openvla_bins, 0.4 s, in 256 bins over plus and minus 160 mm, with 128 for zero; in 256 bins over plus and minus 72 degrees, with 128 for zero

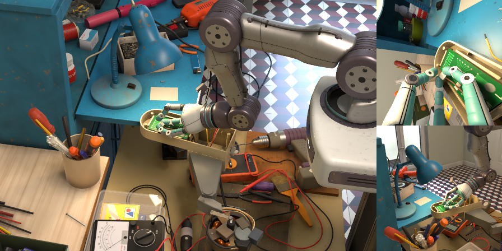R -65 -9 1552, -85 9 52, 33 87 38, 10, tips 0 -10 123, 12 7 124, -10 6 123. Camera 1103, 4 -73 -68

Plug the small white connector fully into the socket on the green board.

126 128 128 128 127 129 0 128 128 128 128 128 128 128 128 128
